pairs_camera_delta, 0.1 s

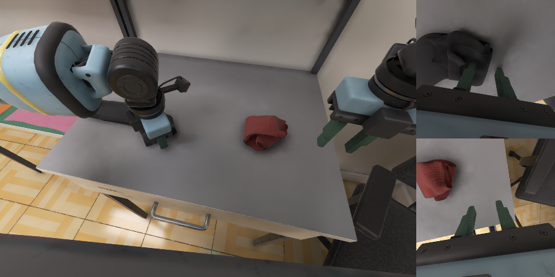R 245 8 325, 0 57 82, 96 23 -15, 40. L -126 -4 446, -6 49 87, 47 79 -41, 39. Base. Head 5 55. Camera 503, 0 -57 -82

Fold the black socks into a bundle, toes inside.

R: position x=+0 y=+0 z=+0 | L: position x=+0 y=+1 z=+3 | head pan=-0.1 tilt=+0.0
